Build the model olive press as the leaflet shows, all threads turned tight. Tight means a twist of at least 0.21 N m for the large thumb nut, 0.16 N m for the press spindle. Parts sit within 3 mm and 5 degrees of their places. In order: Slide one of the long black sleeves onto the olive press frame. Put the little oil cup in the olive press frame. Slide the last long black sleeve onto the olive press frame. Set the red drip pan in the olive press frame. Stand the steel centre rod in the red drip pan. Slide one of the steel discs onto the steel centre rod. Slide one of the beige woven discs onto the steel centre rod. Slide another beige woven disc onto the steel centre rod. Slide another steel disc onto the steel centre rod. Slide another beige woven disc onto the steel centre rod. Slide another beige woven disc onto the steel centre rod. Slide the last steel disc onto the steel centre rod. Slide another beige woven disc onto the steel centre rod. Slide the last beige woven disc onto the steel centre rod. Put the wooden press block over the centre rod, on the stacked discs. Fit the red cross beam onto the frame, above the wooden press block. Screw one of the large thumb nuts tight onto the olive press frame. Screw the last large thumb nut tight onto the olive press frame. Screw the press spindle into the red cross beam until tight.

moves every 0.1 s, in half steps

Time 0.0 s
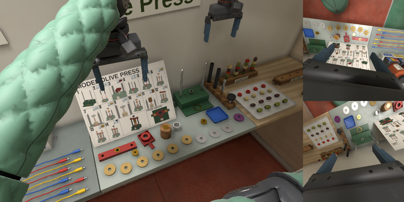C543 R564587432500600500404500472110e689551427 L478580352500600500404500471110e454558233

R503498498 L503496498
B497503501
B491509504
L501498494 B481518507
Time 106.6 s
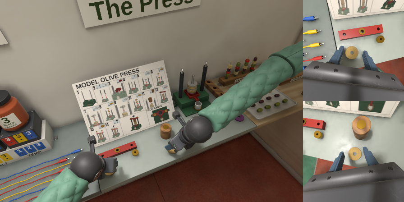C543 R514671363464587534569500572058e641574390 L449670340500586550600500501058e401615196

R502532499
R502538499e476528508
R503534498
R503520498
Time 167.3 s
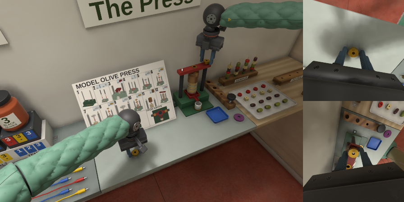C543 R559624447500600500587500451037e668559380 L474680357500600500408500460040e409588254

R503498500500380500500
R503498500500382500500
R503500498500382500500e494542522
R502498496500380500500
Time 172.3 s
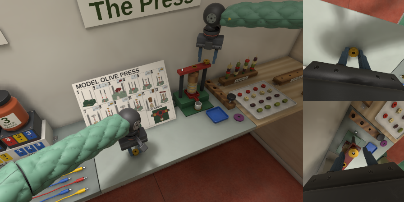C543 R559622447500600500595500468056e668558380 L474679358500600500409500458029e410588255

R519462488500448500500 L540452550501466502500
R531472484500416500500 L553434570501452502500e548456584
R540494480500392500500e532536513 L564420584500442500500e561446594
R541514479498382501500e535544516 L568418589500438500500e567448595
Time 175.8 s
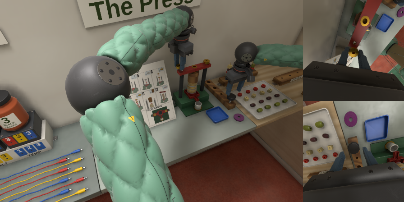C543 R593656428500600500408500460056e711599381 L525620431500600500556500417029e475552313

hold
R498496497
hold
hold
L515496506
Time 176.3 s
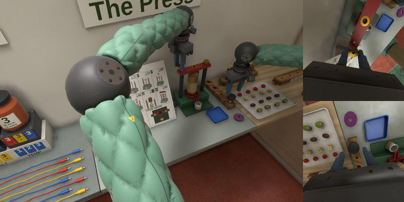C543 R593656428500600500408500460056e711599381 L525620431500600500556500417029e475552313

L526498515
L522502513
L508504504
L498508497
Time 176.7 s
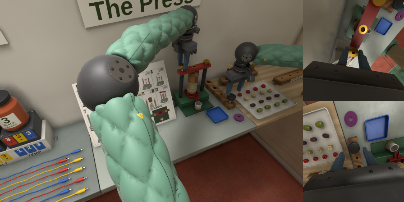C543 R593657428500600500408500460056e711599381 L529621434500600500556500417029e478554316

L496512495
L496512495
L499508496
hold
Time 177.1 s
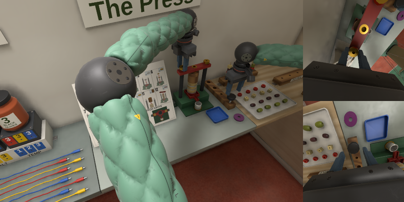C543 R593656428500600500408500460056e711599381 L528623434500600500556500417029e478555317

L499500496
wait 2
L499500496500548500500e501530522
L499500496500596500500
L499500496500618500500e486552528
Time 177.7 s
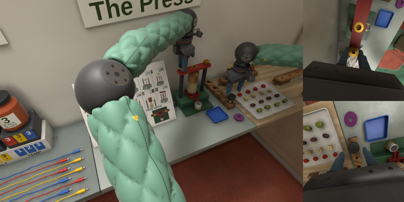C543 R593656428500600500408500460056e711599381 L528623434500600500527500404029e476557317

L499500496500622500500
L499500496500620500500e491552527
L501500494500624500500
L500500493500622500500e492550526
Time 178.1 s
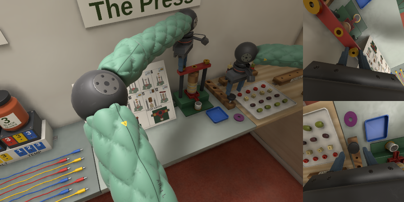C543 R593657428500600500408500460056e711599381 L528623434499600500445500416029e471565319

L500500493499624498500e497546525
L498500494497620500500
L498500494498620501500e499550526
L498500494500618500500
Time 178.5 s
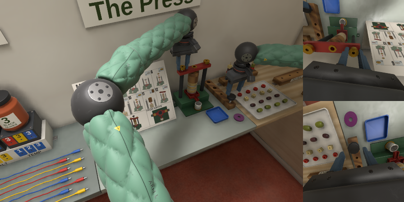C543 R593656428500600500408500460056e711599381 L529623434500600500401500487029e468571321

L498500494500616500500e503542523
L498500494498618501500
L496500495498618501500e507538522
L498500497500616500500
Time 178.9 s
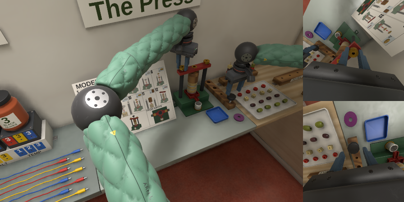C543 R593656428500600500408500460056e711599381 L528623434500600500423500564028e466577323

L498500497500618500500e507534520
L498500497500618500500
L499500496500616500500e510532520
L499500496500616500500
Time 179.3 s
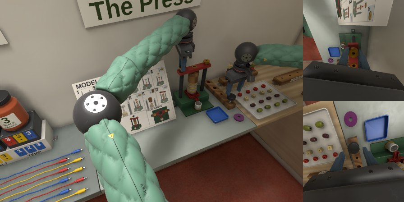C543 R593656428500600500408500460056e711599381 L528623434500600500496500600027e464582324

L499500496500614500500
L499500496500618500500e510534520
L498500494500616500500
L498500494501616502500e510528517
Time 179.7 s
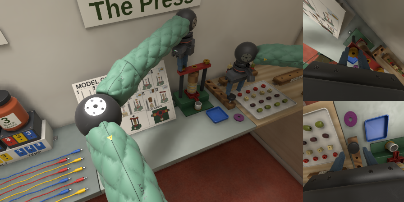C543 R593656428500600500408500460056e711599381 L528623434500600500570500571027e464586326

L498500494500616500500
L498500494500616500500e513526518
L498500494500618500500
L498500494500608500500e513524518
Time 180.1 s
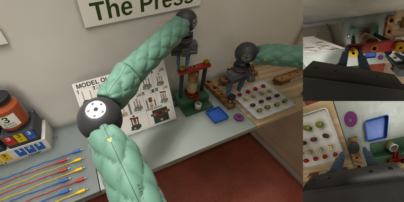C543 R593656428500600500408500460056e711599381 L529624434500600500600500496027e463590327

L497500492500566500500
hold
hold
hold
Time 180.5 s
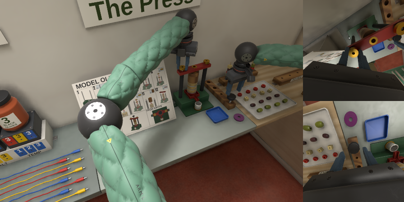C543 R593657428500600500408500460056e711599381 L529624434501600501595500468027e463591327

L497498492498488501510
L497496492498472501500e517498510
L497496492498436501500e519484506
L498494494500406500500e519482506
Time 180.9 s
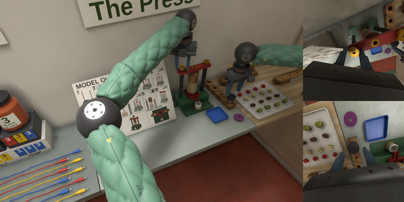C543 R593656428500600500408500460056e711599381 L528623434500600500600500490037e463588326

L500498497500390500500
L500498500500386500500e519490508
L500498500500386500500
L499496496500386500500e518486507
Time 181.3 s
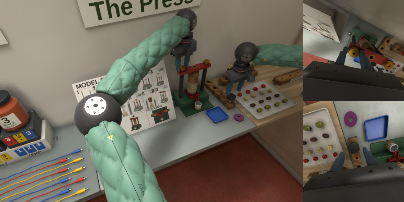C543 R593656428500600500408500460056e711599381 L528624434500600500576500565037e464584325

L498496494500386500500
L498494497500386500500e519488506
L500498497500386500500
L500498497500382500500e520488507
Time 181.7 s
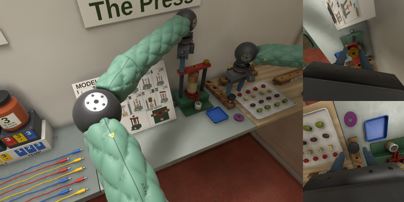C543 R593656428500600500408500460056e711599381 L528624434500600500505500600037e465580324

L500496497500382500500
L498496497500382500500e521484504
L498496497502382499500
L498494497500380500500e524482505
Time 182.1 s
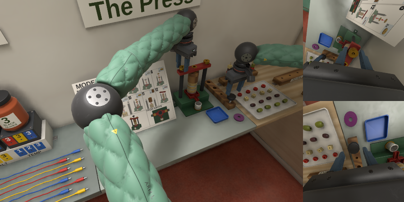C543 R593657428500600500408500460056e711599381 L528623434500600500429500570037e467574322

L499498496500380500500
L499496496500380500500e525482506
L499498496500380500500
L498496497500382500500e528482507
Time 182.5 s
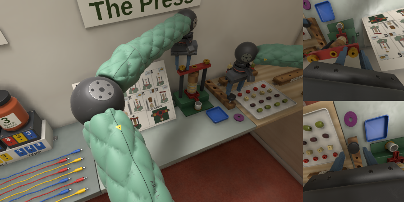C543 R593656428500600500408500460056e711599381 L528623434500600500400500492037e469568320

L498498497500380500500
L500496497502382499500e532480506
L500496497502380499500
L499494496500380500500e535478506
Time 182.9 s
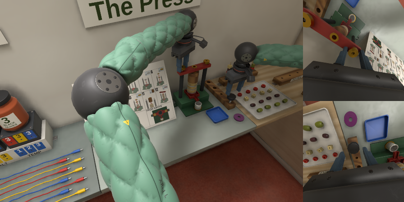C543 R593657428500600500408500460056e711599381 L528624434500600500441500419037e473561318

L498496497500382500500
L498496497500380500500e539480508
L499498496500378500500
L500496497500402500500e539484508
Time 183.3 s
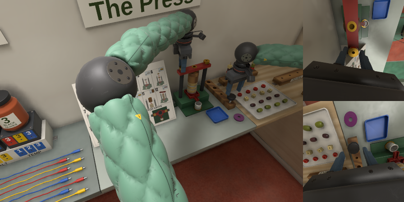C543 R593657428500600500408500460056e711599381 L528624434500600499522499403037e479554316

L498496497501448502500
L498496497501484502500
L499498496
hold
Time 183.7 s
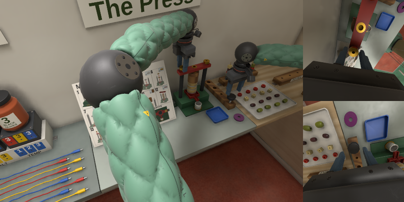C543 R593656428500600500408500460056e711599381 L528624434500600500545500411037e481551316

L500496497500506500482
L500496497500514500500
L499498496500538500500e482550526
L498498497500576500500
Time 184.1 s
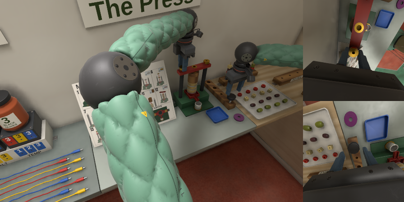C543 R593656428500600500408500460056e711599381 L529623434499600500533500406028e479553316

L496498495499606498500
L496498495499616498500
L496498495499620498500e486556528
L496498495500622500500
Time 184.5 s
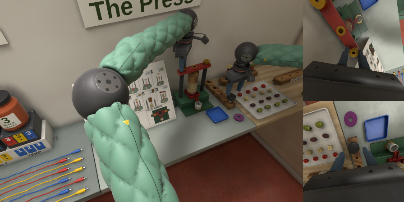C543 R593656428500600500408500460056e711599381 L529623434500600500456500410027e472563319

L498498497500620500500e495548526
L498498497500618500500
L498498497500618500500e499546526
L498498497500618500500
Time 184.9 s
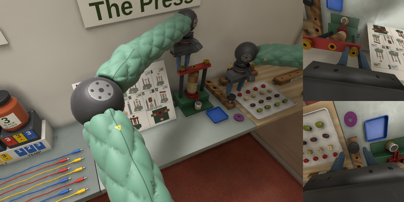C543 R593656428500600500408500460056e711599381 L529623434500600500403500475027e468570321

L498498497500618500500e503542523
L498498497500614500500
L498498497500608500500e512524519
L498498497500608500500e513520518
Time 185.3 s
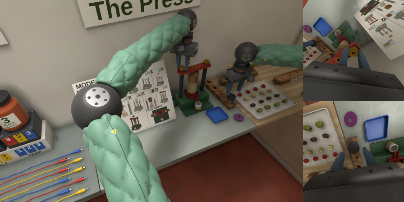C543 R593656428500600500408500460056e711599381 L529623434500600500416500554027e466575322

L498498497501612502500
L498498497501614502500e507536522
L498498497500618500500
L499498496500616500500e510530520
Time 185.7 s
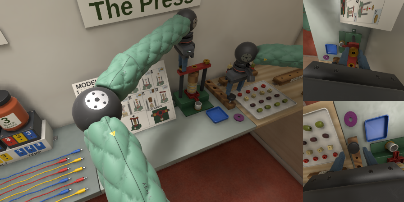C543 R593656428500600500408500460056e711599381 L529624434500600500481500598027e465579324

L499498496501614502500
L499498496501616502500e509532518
L498498494500616500500
L498498494500612500500e509530518
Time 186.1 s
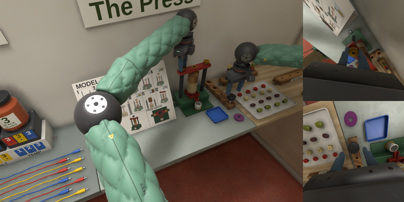C543 R593657428500600500408500460056e711599381 L529624434500600500558500581027e464584325

L498498494500616500500
L498498494500614500500e510528517
L498498494500612500500
L498498494500614500500e512526516
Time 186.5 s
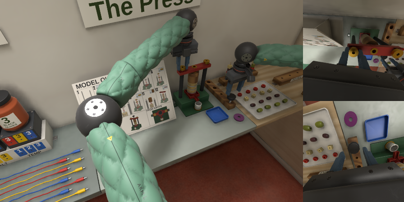C543 R593656428500600500408500460056e711599381 L529624434500600500599500513027e463588326

L498498494500596500500
L498498494500550500500
L498498494500516500500
hold
